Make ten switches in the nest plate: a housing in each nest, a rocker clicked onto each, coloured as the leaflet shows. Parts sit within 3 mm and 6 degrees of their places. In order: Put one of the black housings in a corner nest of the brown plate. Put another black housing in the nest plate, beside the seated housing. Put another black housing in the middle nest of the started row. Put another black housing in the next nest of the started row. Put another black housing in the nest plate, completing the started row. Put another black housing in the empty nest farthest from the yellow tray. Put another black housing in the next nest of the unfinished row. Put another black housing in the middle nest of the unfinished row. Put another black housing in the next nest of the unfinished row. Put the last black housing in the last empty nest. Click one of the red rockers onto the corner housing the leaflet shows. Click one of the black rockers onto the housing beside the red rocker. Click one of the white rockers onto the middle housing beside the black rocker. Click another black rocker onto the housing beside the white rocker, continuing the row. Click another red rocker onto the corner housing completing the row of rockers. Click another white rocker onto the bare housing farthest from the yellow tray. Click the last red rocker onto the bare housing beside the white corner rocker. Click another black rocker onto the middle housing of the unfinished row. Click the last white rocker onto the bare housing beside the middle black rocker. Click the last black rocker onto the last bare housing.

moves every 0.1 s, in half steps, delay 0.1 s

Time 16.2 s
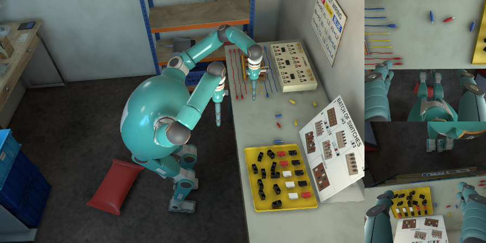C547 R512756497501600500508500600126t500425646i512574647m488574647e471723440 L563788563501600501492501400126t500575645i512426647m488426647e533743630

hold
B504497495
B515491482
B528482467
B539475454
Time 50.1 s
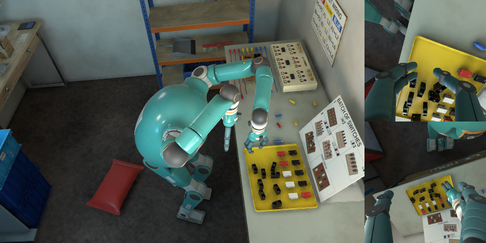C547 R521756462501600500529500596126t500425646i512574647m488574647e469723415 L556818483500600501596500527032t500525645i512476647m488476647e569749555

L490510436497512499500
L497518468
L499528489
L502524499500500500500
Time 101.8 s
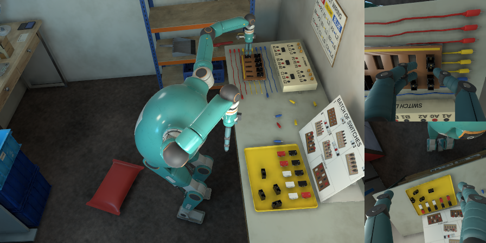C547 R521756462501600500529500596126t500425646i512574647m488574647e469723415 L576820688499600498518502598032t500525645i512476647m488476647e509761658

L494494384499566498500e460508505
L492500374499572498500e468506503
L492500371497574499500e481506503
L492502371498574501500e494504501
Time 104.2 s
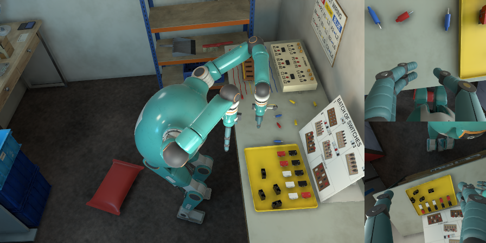C547 R521757462500600500529500596126t500425646i512574647m488574647e469723415 L567819525500600500472500404032t500525645i512476647m488476647e570748602

L491500372497574499500
L492500374497572499500e507518377
L493500373497572499500e496518378
L492500371497574499500e484518378
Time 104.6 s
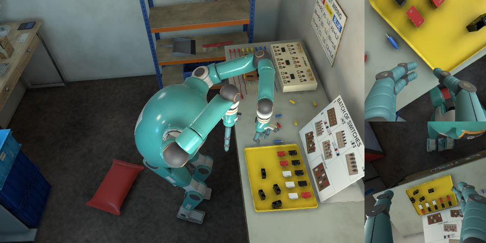C547 R521756462500600500529500596126t500425646i512574647m488574647e469723415 L565819497500600500426500433032t500525645i512476647m488476647e574751574

L492500371499574498500
L493500378499572498500
L494500386497566499500
L496506414497550499500
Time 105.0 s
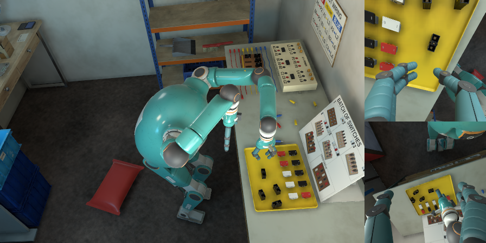C547 R521756462501600500529500596126t500425646i512574647m488574647e469723415 L563819470499600501402499480032t500525645i512476647m488476647e569756547

L498510443499534498500
L502520472499518498500
L502526490
L502522499
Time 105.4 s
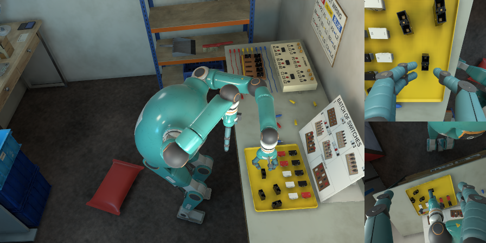C547 R521756462501600500529500596126t500425646i512574647m488574647e469723415 L563822460499600501400499502032t500525645i512476647m488476647e562761534

L501514502
L501508502
hold
hold
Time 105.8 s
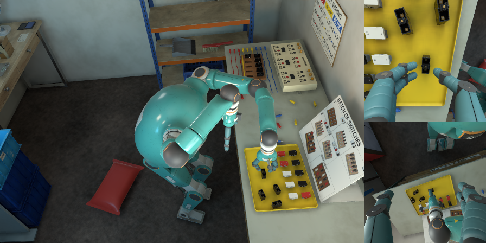C547 R521756462501600500529500596126t500425646i512574647m488574647e469723415 L563825460500600500400500502032t500525645i512476647m488476647e563763534

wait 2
L499504498
L497510499
L497518499
L497522499
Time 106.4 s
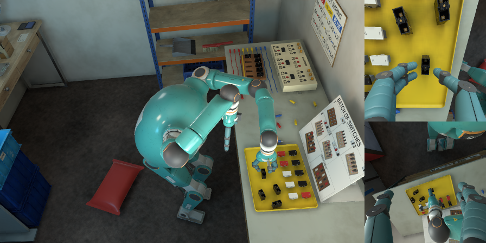C547 R521756462501600500529500596126t500425646i512574647m488574647e469723415 L562826459500600500400500502032t500525645i512476647m488476647e563763534

L499522498
L500520500t500496500i500505500m500504500
L501514502t500495500m500505500
L500510500i500505500
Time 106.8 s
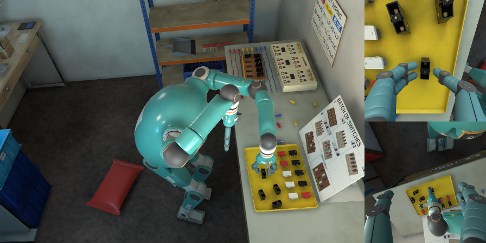C547 R521756462501600500529500596126t500425646i512574647m488574647e469723415 L562830459500600500400500502029t500523645i512478647m488478647e563766533

Lt500495500i500505500m500505500
L500502500t500497499i500503499m500502499
Lt500487496i500510497m500510497
Lt500496499i500503499m500503499
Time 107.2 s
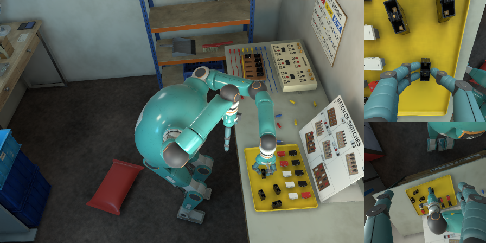C547 R521756462501600500529500596126t500425646i512574647m488574647e469723415 L562831459500600500400500502018t500518645i512483646m488483646e563766534

Lt500490497i500508498m500508498
L500492500t500484493i500514495m500513495
L500484500
L500472500t500485494m500512496
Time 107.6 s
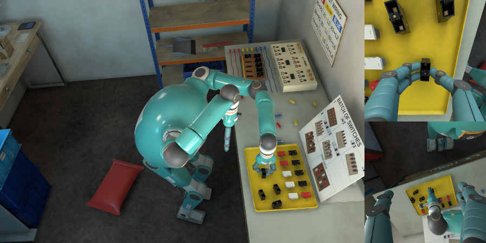C547 R521756462501600500529500596126t500425646i512574647m488574647e469723415 L562830459500600500400500502014t500516645i512485646m488484646e563766534

L500462500t500487495i500511496m500510497
L500458500t500489495i500510496
L500458500t500490496i500509497m500509497
L500468500500502500500t500491496i500508497m500508497
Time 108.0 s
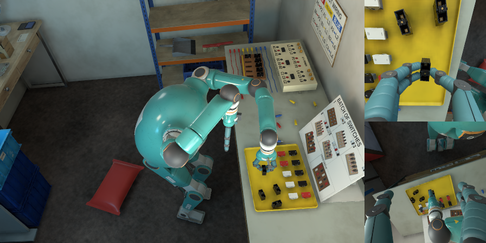C547 R521756462501600500529500596126t500425646i512574647m488574647e469723415 L562821459500600500400500502014t500516645i512485646m488485646e563761534

L500480500t500491497m500507498
L500490500t500492497i500507498
hold
Lm500506498
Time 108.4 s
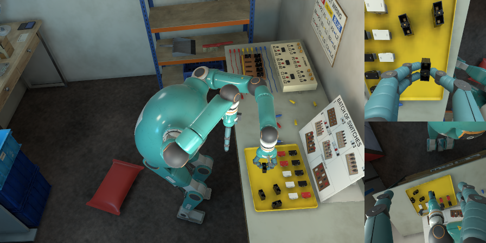C547 R521756462501600500529500596126t500425646i512574647m488574647e469723415 L562819459500600500400500503015t500516645i512485646m488484646e562760534

Lt500492497
L500500500500498500500t500493498i500506498
L501500506500496500500m500505498
L502500517500490500500
L503500546500474500500t500494498i500505499e524484542
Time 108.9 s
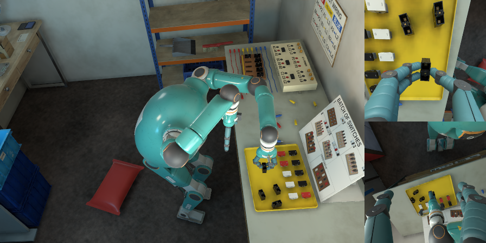C547 R521756462501600500529500596126t500425646i512574647m488574647e469723415 L562818460500600500400500501015t500516645i512485646m488484646e563760535

L507500575500458500500m500504499e537476576
L509500601500444500500t500495498i500504499e541474598
L510500616501434502500t500496498m500503499
L512500624501430502500i500503499
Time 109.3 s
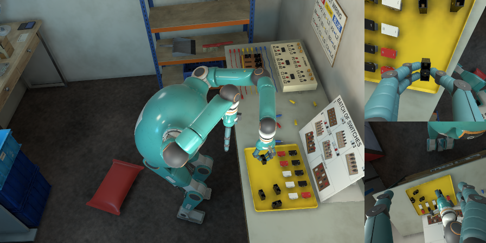C547 R521757462500600500529500596126t500425646i512574647m488574647e469724415 L564819478501600499405500467015t500517645i512484647m488484646e571755555

L512496624501428502500t500497499m500503499
L510500625503428501500t500496499
L510500625503430501500t500494498i500505498m500504499e499478620
L512500624503430501500e489478623
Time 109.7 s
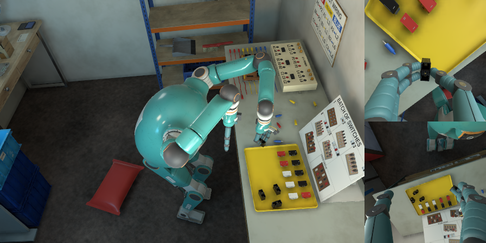C547 R521756462501600500529500596126t500425646i512574647m488574647e469723415 L566819501501600499430500428016t500517645i512484647m488484646e574751575

L512498624501428502500m500505499
L511500627501428502500
L511500627503430501500
L512500624503430501500m500504499
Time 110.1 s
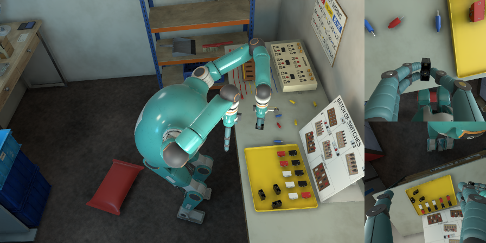C547 R521757462501600500529500596126t500425646i512574647m488574647e469723415 L568819532500600499483499402015t500517645i512485647m488484647e568749609

L511500622503430501500t500495499i500504499e438502615
L512500624503428501500t500496499i500503499m500503499e427506612
L512498624502430499500e419514605
L510500625502430499500t500497499m500502499
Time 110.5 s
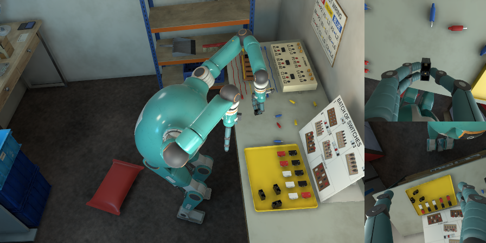C547 R521757462501600500529500596126t500425646i512574647m488574647e469723415 L570819555500600500529499404015t500517645i512485647m488484647e557750628

L511500622501432502500i500502499
L508500608501440502500t500498499m500501499
L507498588503450501500
L504500556502466499500t500497499m500502499
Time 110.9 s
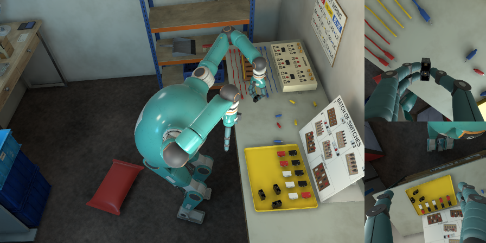C547 R521756462501600500529500596126t500425646i512574647m488574647e469723415 L572819583500600499574499433016t500517645i512484647m488484646e534756649

L504500529502484499500t500494498i500504499m500504499
L503500510502494499500t500492497i500506498m500506498
Lt500492497
hold
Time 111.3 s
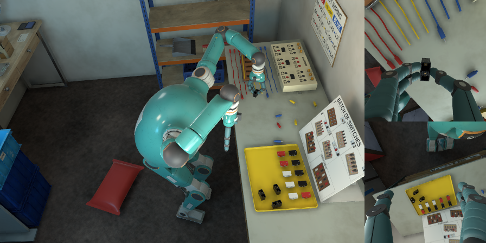C547 R521756462501600500529500596126t500425646i512574647m488574647e469723415 L573819589501600500582500442015t500517645i512484646m488484646e531757651

Lt500493498
hold
Lt500494498 B498495500
B496487499
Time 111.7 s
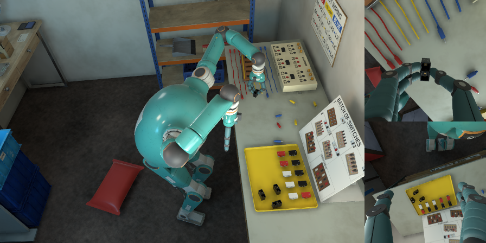C547 R521756462501600500529500596126t500425646i512574647m488574647e469723415 L573819589501600500582500442015t500516645i512484646m488484646e531757650

Lt500495498i500505498 B495479497
Li500505499m500504499 B494474497
Li500504499 B493472497
B493474497
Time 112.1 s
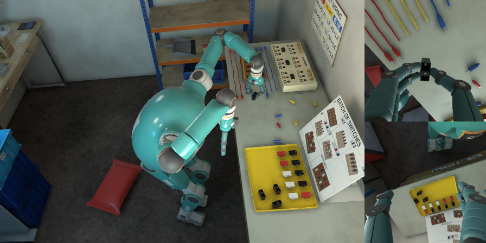C547 R516756453501600500530500595126t500425646i512574647m488574647e462723405 L568819580501600500581500442015t500517645i512485647m488484646e526757640

B495479497
L501500502 B497487499
Lt500496499
hold
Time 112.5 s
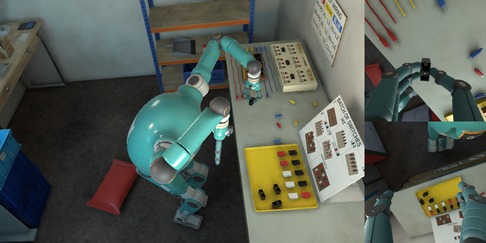C547 R511756445501600500530500595126t500425646i512574647m488574647e458723399 L564818572501600501581500441015t500517645i512484647m488484646e524757634

hold
Li500503499m500503499
Lt500496499
Lt500497499
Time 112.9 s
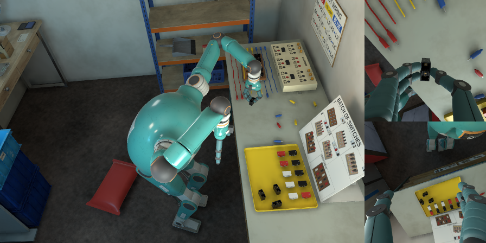C547 R512756446501600500530500595126t500425646i512574647m488574647e459723400 L565819573501600500581500441016t500517645i512484647m488484646e524757635

Li500502499m500502499
hold
Lt500497499
Li500503499
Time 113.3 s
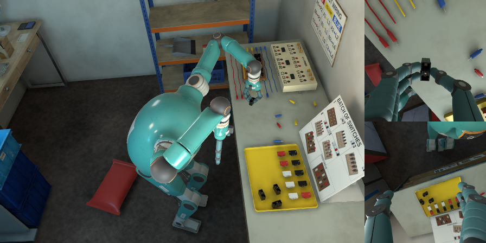C547 R511756446501600500530500595126t500425646i512574647m488574647e459723400 L565819573501600500581500441016t500517646i512484647m488484646e524757635

L501500502500498500500t500495498m500504499
L500500509500494500500i500504499
L502500526500486500500
L506500555500470500500t500495498
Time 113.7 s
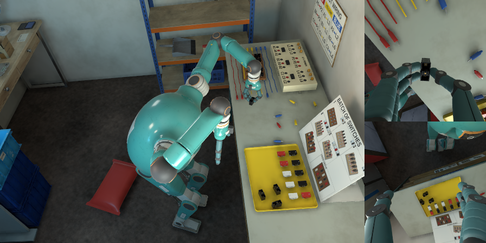C547 R511756446501600500530500595126t500425646i512574647m488574647e459723400 L565819574501600500583500444016t500517645i512484647m488484646e523757635

L509500583500454500500
L510500607498440501500
L510500621498432501500e425516525
L512500624500430500500i500505499m500505499e434520520
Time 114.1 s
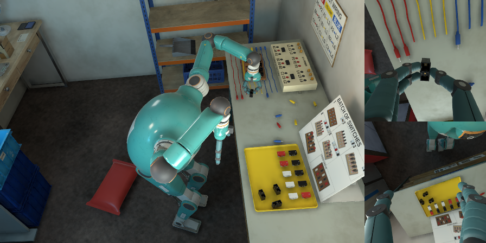C547 R511756446501600500530500595126t500425646i512574647m488574647e459723400 L567819593500600499597500478015t500516645i512484647m488484646e511759640

L512500624500430500500
L512500624500430500500
L512500624501430502500
L512500624501430502500t500496499i500503499m500503499e483502502
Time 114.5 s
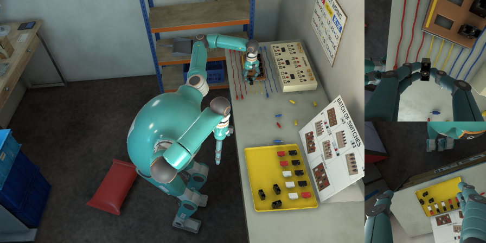C547 R511756446501600500530500595126t500425646i512574647m488574647e459723400 L569819623500600498593501536015t500517645i512485647m488484647e498761643

L512500624500430500500t500497499i500502499m500502499e492504502
L512500624502430499500t500498499e500500500
L512500624503430501500e514494497
L512500624501430502500e531492495
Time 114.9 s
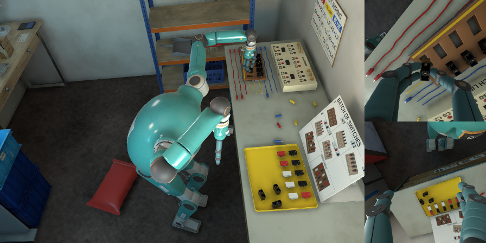C547 R511756446501600500530500595126t500425646i512574647m488574647e459723400 L572819647500600498567501574016t500517645i512484647m488484646e497762643

L513500622501432502500t500495499i500503499m500503499e541494492
L513500617501434502500t500493498i500505498m500505498e553494489
L511504600501442502500t500492497e559498488
L510512571502458499500t500493498
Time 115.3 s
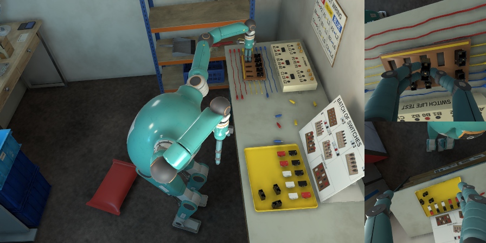C547 R511756446501600500530500595126t500425646i512574647m488574647e459723400 L574819672500600497523503597015t500517645i512485647m488484646e505760642

L508520543502476499500t500494498i500504499m500504499
L504528521503490501500
L503530505t500495499
L502522499
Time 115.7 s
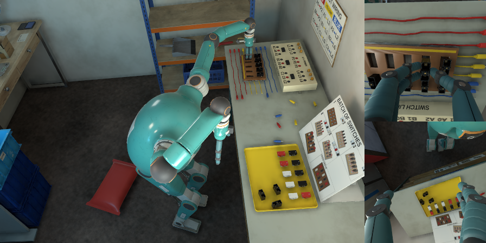C547 R511756446501600500530500595126t500425646i512574647m488574647e459723400 L575824680500600497507503600015t500517645i512484647m488484646e514761640

L502512499t500496499i500504499m500504499
Lt500497499i500503499m500503499
Lt500498499i500502499m500502499
hold
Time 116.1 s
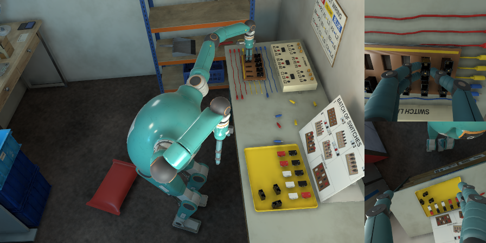C547 R511756446501600500530500595126t500425646i512574647m488574647e459723400 L575826680500600497508503600016t500517646i512484647m488484646e514761640

Lt500498499i500501499m500501499
Li500501500m500501500
Lt500496499i500502500m500502500
Lt500494498i500505499m500505499
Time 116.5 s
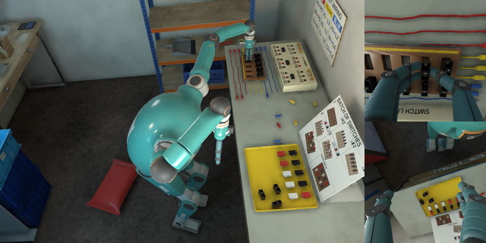C547 R511756446501600500530500595126t500425646i512574647m488574647e459723400 L575826680500600498508502600017t500517646i512484647m488484646e514761640

hold
Lt500492497i500507498m500507498
L500502500502498499500t500489496i500509497m500509497
L502506499504498500500m500508497
L502508499504498500500m500508497
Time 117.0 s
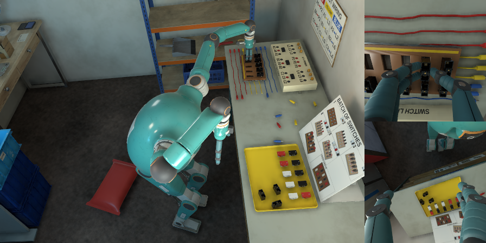C547 R511756446501600500530500595126t500425646i512574647m488574647e459723400 L575826680500600498507502600015t500516645i512485647m488485646e514761640

L501508502503498501500t500490496i500508497
L499510503
L500510500t500491496i500507497m500507497
L500512500t500491497
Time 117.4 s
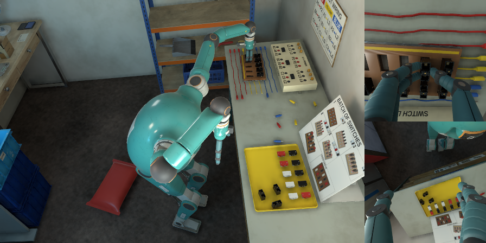C547 R511756446501600500530500595126t500425646i512574647m488574647e459723400 L575828681500600500506500600014t500516645i512485647m488485646e514761640

L500512500i500508497m500508497
L500512500t500489496i500509497m500509497
L500510500t500487495i500510497m500510497
Lt500488495
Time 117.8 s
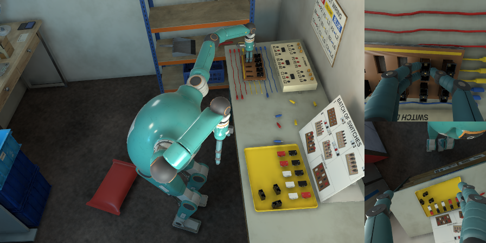C547 R511756446501600500530500595126t500425646i512574647m488574647e459723400 L575830681500600500506500600014t500516645i512485646m488485646e514761640

Li500509497m500509497
hold
Lt500489496i500508497m500508497
L502502499t500493498i500505499m500505499
Lt500499500i500501500m500501500
L502500499t500501500i500499500m500499500
Lt500502500i500497500m500497500
L500502500t500503500i500496500m500496500
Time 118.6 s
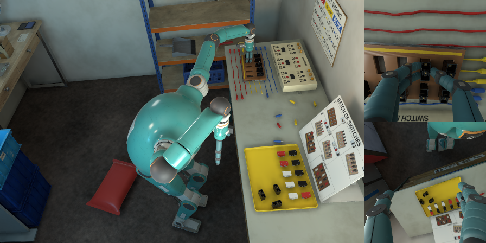C547 R511756446501600500530500595126t500425646i512574647m488574647e459723400 L575831680500600500506500600016t500518646i512484647m488484647e514761640

Lt500506500i500493500m500493500
hold
hold
L500498500t500500499i500499500m500499500
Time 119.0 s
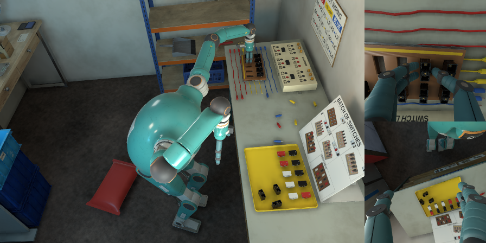C547 R511756446501600500530500595126t500425646i512574647m488574647e459723400 L575831680500600500506500600027t500523646i512479647m488478647e514761640

L500492500t500501500i500499500m500499500
L500482500
L500462496
L499448489500504500500t500501500
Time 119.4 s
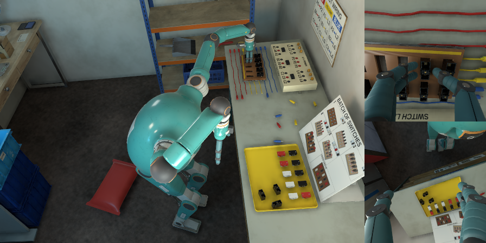C547 R511756446501600500530500595126t500425646i512574647m488574647e459723400 L575829680500600500506500600030t500524646i512477647m488477647e514761640

L497452463500518500500
L494466436500532500500e453504513
L492482405500548500500e446508514
L493494385500560500500e452508511
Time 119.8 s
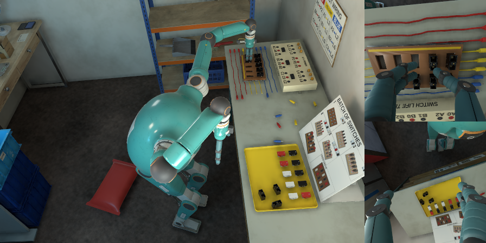C547 R511757446500600500530500595126t500425646i512574647m488574647e459723400 L575819673500600501518499598031t500525646i512477647m488476647e507760641

L490500375499564503500e465504507
L490502370498566501500e475502504
L489502369498566501500e487502502
L489500369496566502500e500502500
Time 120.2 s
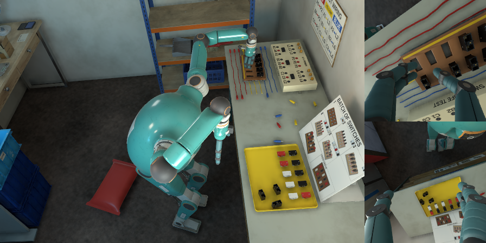C547 R511756446500600500530500595126t500425646i512574647m488574647e459723400 L573819647500600502560498580031t500525646i512477647m488476647e498761643

L489500369496566502500e511500499
L489502369496566502500e525500496
L492502369498566501500e539498493
L490502370498566501500e548492489
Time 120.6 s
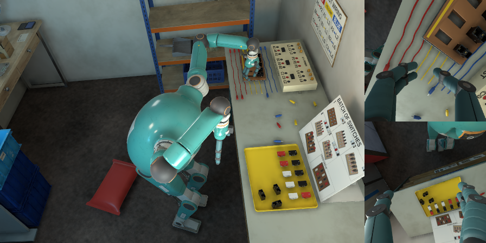C547 R511756446501600500530500595126t500425646i512574647m488574647e459723400 L570818619500600501591499542031t500525646i512477647m488476647e500761643

L489500369498566501500e558492486
L490502370497566504500
L490500370496566502500
L490502370498566501500
